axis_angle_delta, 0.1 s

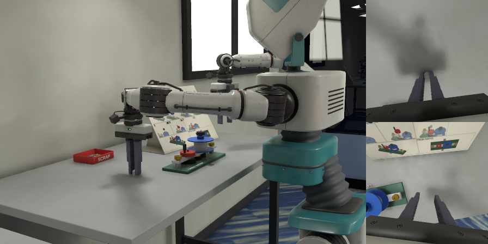R 467 -243 129, 0 0 -100, -26 -96 0, 45. L 534 269 15, 0 0 -100, 100 8 0, 16. Base. Camera -409 1271 394, 58 -80 -15, -81 -59 -2

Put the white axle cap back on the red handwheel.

right position: 0.1 -0.6 -0.1; rotation: -0.25 -0.09 0.96 1.3
left position: 0.0 0.0 0.0; rotation: -0.26 0.93 -0.25 0.1; gripper: 0.0
base: 0.0 0.0 0.0
